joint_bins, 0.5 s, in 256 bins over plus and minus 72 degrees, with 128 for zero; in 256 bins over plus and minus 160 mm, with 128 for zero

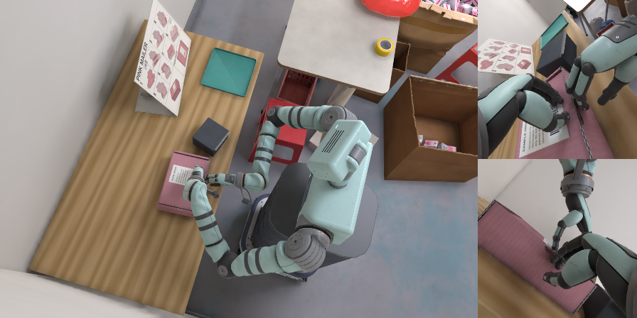R joints 50 22 -85 107 -5 -101 131, 444 43 855, 65 19 -74, 74 7 67, 16, tips 13 25 105, 18 54 105, 3 53 105. L joints 45 28 -32 97 86 -89 5, 489 49 882, 1 -2 -100, -35 93 -2, 18, tips 13 -28 102, 17 -55 104, 3 -61 103. Torso joints 254. Base. Camera 303 481 2380, 4 -36 -93, -94 -32 8

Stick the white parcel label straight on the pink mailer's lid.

128 128 128 128 128 128 128 60 128 128 128 128 128 128 128 130 128 128 128 128 128 128 128 128 149 128 141 129 128 120 129 128 125 130 128 128 128 128
